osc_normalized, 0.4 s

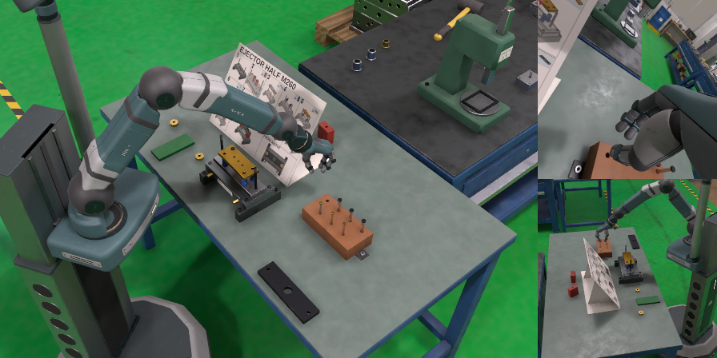R 538 394 165, 0 0 -100, 79 62 0, 17, tips 15 31 124, 24 62 125, 6 63 125. Base. Camera 809 -815 1411, -23 65 -72, 95 32 -1

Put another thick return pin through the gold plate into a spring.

[0.391, -0.187, -0.065, -0.003, 0.008, -0.148, 0.65, 0.000, 0.000, 0.000, 0.000, 0.000, 0.000, 0.000, 0.000, 0.000, 0.000, 0.000, 0.000]
